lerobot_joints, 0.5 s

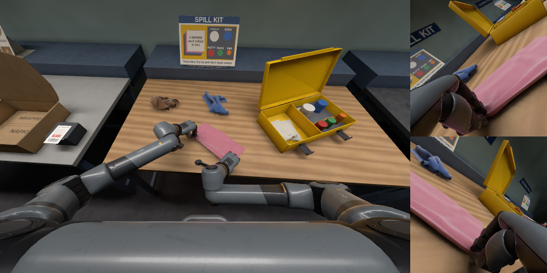R joints 25 35 -84 112 -13 -112 126, 403 -116 24, 19 -17 -97, 70 -67 26, 0, tips 17 34 125, 24 49 125, 6 48 125, -14 43 56. L joints 23 41 -53 97 33 -29 14, 577 65 23, 18 -17 -97, -70 67 -25, 0, tips 16 -36 124, 24 -50 125, 6 -48 125, -14 -43 56. Torso joints 716. Base. Head 0 55. Camera 122 0 660, 57 0 -82, 0 -100 0
{"right_j1.pos": 24.7, "right_j2.pos": 35.5, "right_j3.pos": -83.7, "right_j4.pos": 112.5, "right_j5.pos": -13.1, "right_j6.pos": -112.4, "right_j7.pos": 125.8, "right_grip.pos": 0, "right_thumb_x.pos": 16.5, "right_thumb_y.pos": 33.5, "right_thumb_z.pos": 124.6, "right_index_x.pos": 23.7, "right_index_y.pos": 49.2, "right_index_z.pos": 124.5, "right_middle_x.pos": 5.6, "right_middle_y.pos": 47.8, "right_middle_z.pos": 125.1, "right_ring_x.pos": -13.5, "right_ring_y.pos": 42.6, "right_ring_z.pos": 56.3, "left_j1.pos": 23.4, "left_j2.pos": 40.8, "left_j3.pos": -52.8, "left_j4.pos": 97.2, "left_j5.pos": 32.8, "left_j6.pos": -28.7, "left_j7.pos": 13.6, "left_grip.pos": 0, "left_thumb_x.pos": 16.1, "left_thumb_y.pos": -35.8, "left_thumb_z.pos": 124.4, "left_index_x.pos": 23.7, "left_index_y.pos": -49.9, "left_index_z.pos": 124.8, "left_middle_x.pos": 5.6, "left_middle_y.pos": -48.1, "left_middle_z.pos": 124.8, "left_ring_x.pos": -13.6, "left_ring_y.pos": -42.8, "left_ring_z.pos": 56.1, "t1.pos": 715.8, "forward.pos": 0.0, "left.pos": 0.0, "turn_left.pos": 0.0, "pan.pos": 0.1, "tilt.pos": 55.1}

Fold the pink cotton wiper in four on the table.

{"right_j1.pos": 24.8, "right_j2.pos": 35.7, "right_j3.pos": -83.3, "right_j4.pos": 113.1, "right_j5.pos": -13.0, "right_j6.pos": -112.8, "right_j7.pos": 125.3, "right_grip.pos": 54, "right_thumb_x.pos": 16.9, "right_thumb_y.pos": 12.3, "right_thumb_z.pos": 123.5, "right_index_x.pos": 26.8, "right_index_y.pos": 80.4, "right_index_z.pos": 124.9, "right_middle_x.pos": 5.6, "right_middle_y.pos": 80.5, "right_middle_z.pos": 124.6, "right_ring_x.pos": -13.2, "right_ring_y.pos": 40.6, "right_ring_z.pos": 66.5, "left_j1.pos": 23.6, "left_j2.pos": 41.1, "left_j3.pos": -52.6, "left_j4.pos": 97.5, "left_j5.pos": 33.0, "left_j6.pos": -29.1, "left_j7.pos": 13.6, "left_grip.pos": 54, "left_thumb_x.pos": 16.7, "left_thumb_y.pos": -12.1, "left_thumb_z.pos": 123.2, "left_index_x.pos": 26.5, "left_index_y.pos": -80.6, "left_index_z.pos": 124.7, "left_middle_x.pos": 5.6, "left_middle_y.pos": -80.8, "left_middle_z.pos": 124.2, "left_ring_x.pos": -13.3, "left_ring_y.pos": -40.0, "left_ring_z.pos": 67.0, "t1.pos": 715.8, "forward.pos": 0.1, "left.pos": 0.0, "turn_left.pos": 0.0, "pan.pos": 0.1, "tilt.pos": 55.1}
